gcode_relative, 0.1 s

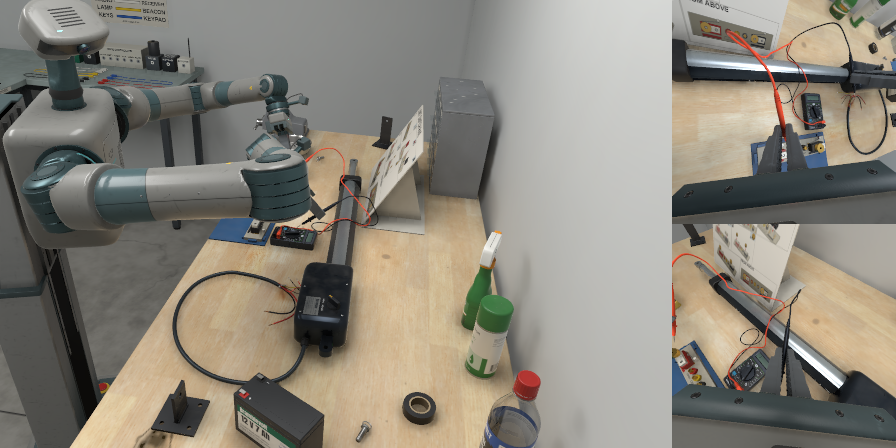R 604 -11 1041, 54 29 -79, 34 -93 -11, 8. L 569 254 1037, 15 -53 -83, -27 -83 48, 8. Base. Camera 373 -1180 1721, 20 83 -51, 98 -20 6

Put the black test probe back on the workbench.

T1 G91 G1 X10.7 Y-10.3 Z1.7 A-1.9 B1.5 C3.3 S0.1
T2 G91 G1 X0.7 Y0.0 Z0.5 A0.0 B0.0 C0.0 S0.1
